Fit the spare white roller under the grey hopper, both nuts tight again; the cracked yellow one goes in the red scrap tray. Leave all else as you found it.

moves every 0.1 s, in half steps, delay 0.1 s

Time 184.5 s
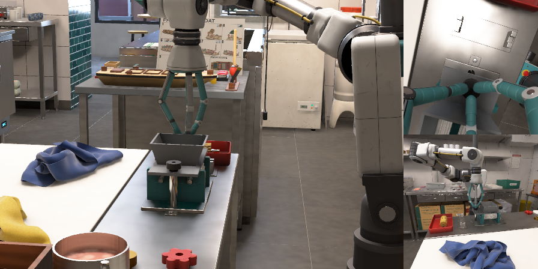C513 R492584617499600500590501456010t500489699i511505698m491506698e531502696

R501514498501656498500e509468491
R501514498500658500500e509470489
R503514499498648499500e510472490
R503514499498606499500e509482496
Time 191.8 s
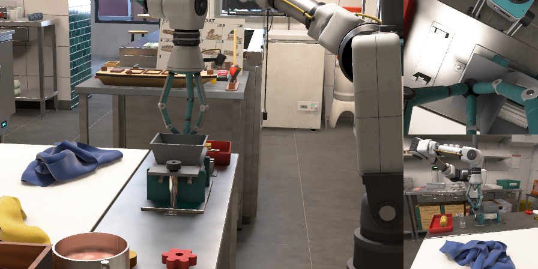C513 R492584617500600500478500402009t500489698i510505698m492506698e532497694

R502488497500476500500
R502488497500426500500
R504492497500382500500
R503496499500356500500
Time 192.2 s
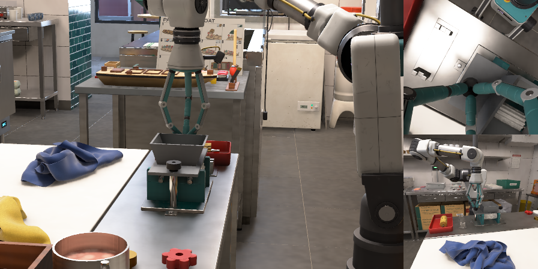C513 R492583617500600500498500400009t500488699i509505699m491505699e532497695

R503498499501348498500i501500501m499500501e491534511
R501498498502346501500
R502498497502346501500
R502500497500346500500
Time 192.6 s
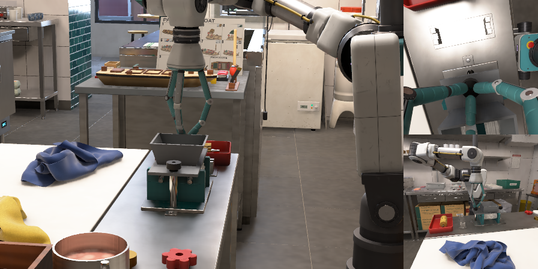C513 R492583617500600500575500434010t500488699i510505700m490505700e531503696

R501500498500346500500e493532505
R501500498500344500500
R502498497500344500500
R502498497502344501500
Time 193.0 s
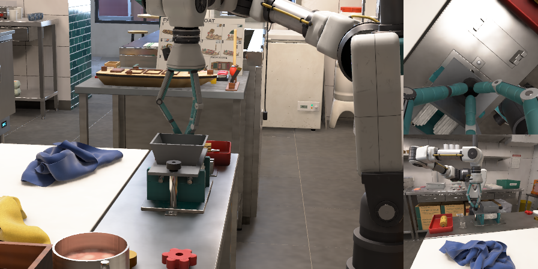C513 R492583617500600500598500518010t500488699i510505700m490505700e529508697

R501500498502346501500e494530506
R499498497500346500500
R502498497500346500500
R502498497500344500500e497524505
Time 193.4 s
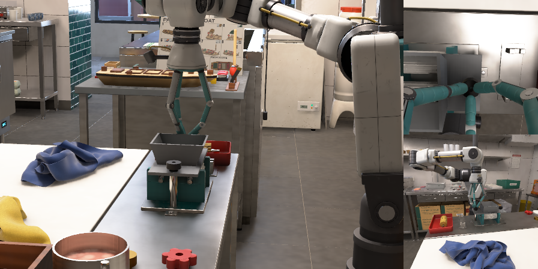C513 R492583617500600500548500588010t500488699i510505700m490505700e528513698

R502498497500344500500
R502498497500344500500
R501498498500346500500
R501500498500346500500e498520503
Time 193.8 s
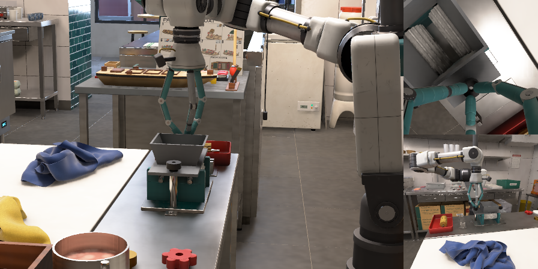C513 R492583617500600500461500592010t500488699i510505700m490505700e527517698

R501498498500346500500
R502498497502344501500
R502498497500344500500
R501498498500344500500
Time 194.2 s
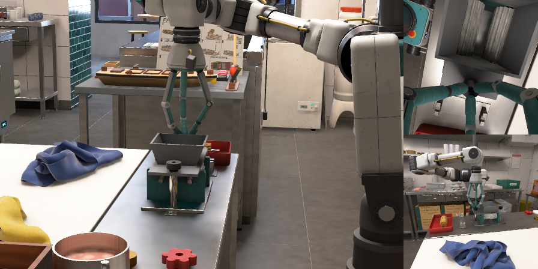C513 R492583617500600500404500527010t500488699i510505700m490505700e526520698

R501498498500346500500e499518502
R501500498502346501500
R502498497502372501500
R502500497500420500500
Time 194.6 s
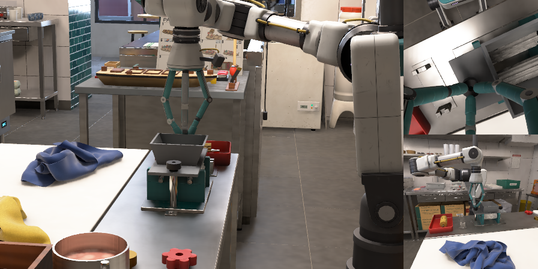C513 R492583617500600500419500442010t500488699i510505700m490505700e525523698

R501498498500464500500
R501498498
hold
hold
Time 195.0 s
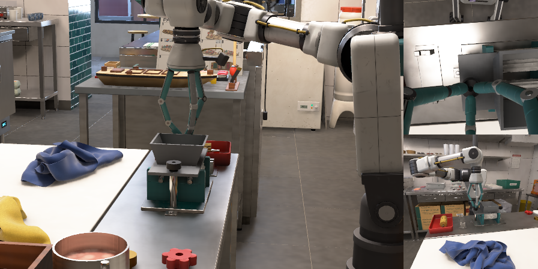C513 R492583617500600500436500424010t500488699i510505700m490505700e525525698

R502508497
R502518497
R504522497
R503518499501508498500
R503518499501550498500i500501500m500501500
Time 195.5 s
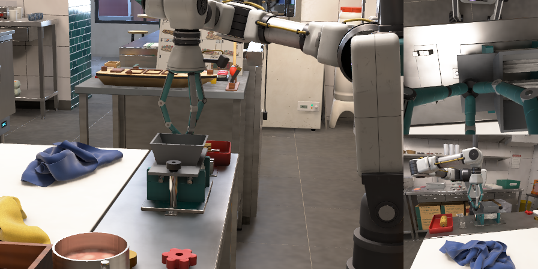C513 R492584617499600500435499424010t500488699i510505699m490505699e525526698

R501518498501598498500t500500501e504496505
R501516498501636498500i500501501m500501501
R501516498500650500500
R501516498500654500500
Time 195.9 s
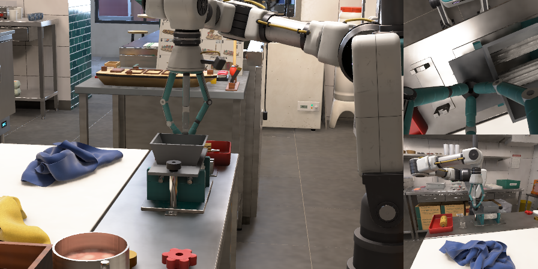C513 R492584617499600500410500457010t500490699i510506699m490506699e525524698

R501516498500656500500e506494506
R501516498500656500500t500498501e508488507
R501516498500658500500t500498502i500500502m500499502
R501516498498656499500t500497502
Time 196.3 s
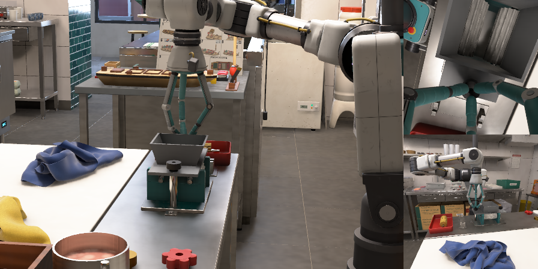C513 R492584617499600500410499543010t500490699i510506699m490507699e526521698

R501516498498656499500
R501518498498656499500e507490504
R502518497501658498500t500497501e507484504
R502518497501658498500
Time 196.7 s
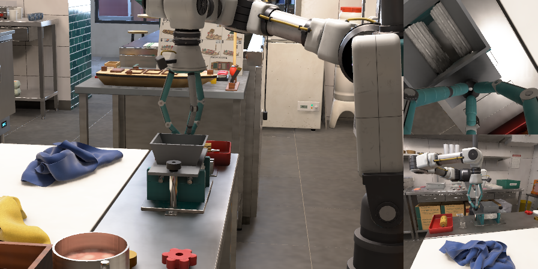C513 R492584617499600500477500597010t500490700i510505700m490506700e526519698

R502518497501656498500m499499501
R502518497500656500500t500496501
R502518497500656500500e507488504
R502518497500656500500e509486505
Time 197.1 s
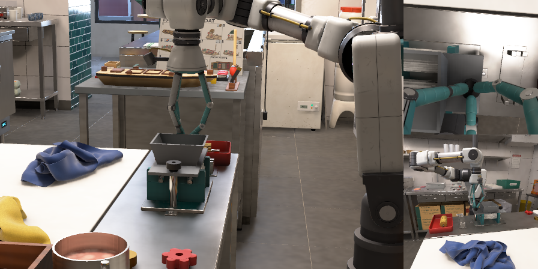C513 R492584617500600500562500578010t500489700i510505700m491506700e527515698

R502518497498656499500i499502501e508484502
R499518497498656499500m498499501e507482504
R499516497500656500500
R499516497500656500500i499503501
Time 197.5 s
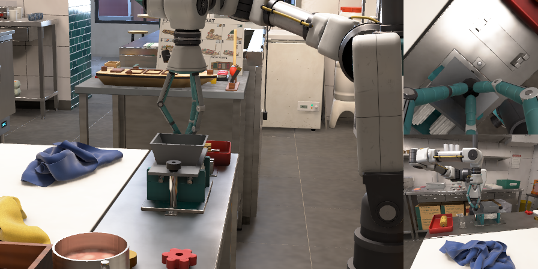C513 R493584617500600500600500501010t500489700i511504699m491505699e528511698

R499516497500656500500
R499516497500658500500i499503501
R501516498500658500500i499504501m497500501e508478498
R501516498500656500500e508478498
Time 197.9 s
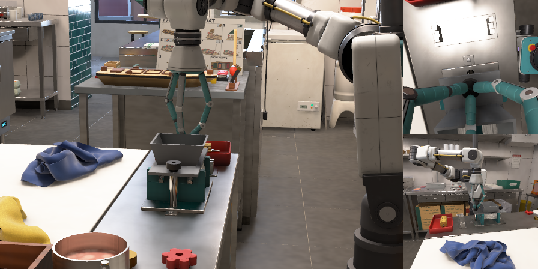C513 R493584617499600500563500422010t500489700i510505699m491505699e529507697

R501516498498648499500e511474497
R500516500498606499500i499504501e510486503
R500514500498560499500t500497501e504496500
R501504498i499505501
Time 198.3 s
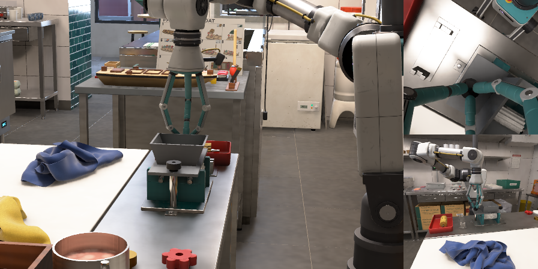C513 R492584617499600500485500401010t500489699i510505699m490505699e531501696

R501492498500498500500
R501490498500452500500
R503492499500402500500m498501501
R503494499500366500500t500502499i501498499m501501499
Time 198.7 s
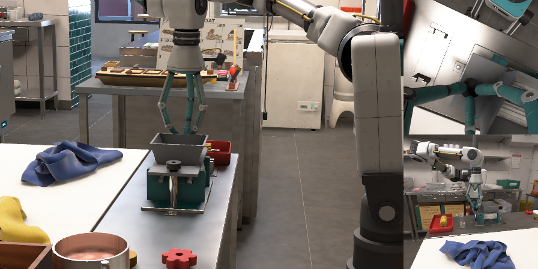C513 R492584617500600500483500401014t500486700i509509700m488505700e531501696

R503498499502350501500i501497499m502500499
R502498497502346501500t500502499e493528508
R502498497502344501500t500501500i501498500
R502498497502346501500
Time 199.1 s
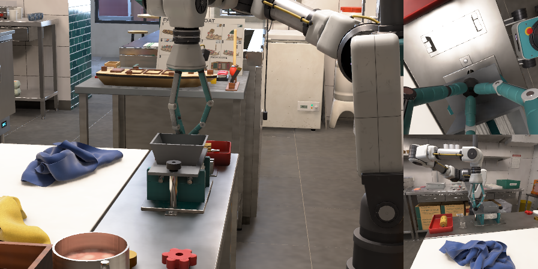C513 R492583617500600500560500420011t500488699i509507699m490506700e530506697

R501498498500346500500
R501500498500346500500e493532505
R502500497500344500500
R502498497502344501500
